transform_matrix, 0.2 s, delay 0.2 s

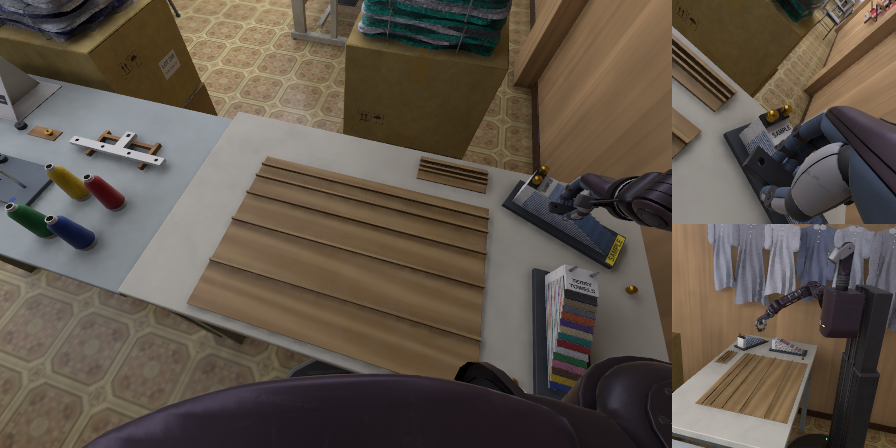R 405 -463 936, 1 0 -100, 94 -34 1, 17, tips 13 25 104, 19 55 105, 5 54 105, -9 35 47, -18 35 43. Base. Head -3 60. Camera 116 -7 1428, 50 -2 -87, -5 -100 0
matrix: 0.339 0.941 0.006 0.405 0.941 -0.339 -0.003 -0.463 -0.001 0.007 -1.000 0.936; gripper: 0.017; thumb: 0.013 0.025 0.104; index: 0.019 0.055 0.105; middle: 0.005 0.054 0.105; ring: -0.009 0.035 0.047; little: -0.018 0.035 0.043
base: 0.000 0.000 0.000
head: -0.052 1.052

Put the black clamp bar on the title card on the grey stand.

matrix: 0.338 0.941 0.000 0.323 0.941 -0.338 0.000 -0.495 0.000 0.000 -1.000 0.907; gripper: 0.003; thumb: 0.014 0.040 0.099; index: 0.019 0.048 0.103; middle: 0.005 0.047 0.102; ring: -0.009 0.036 0.047
base: 0.000 0.000 0.001
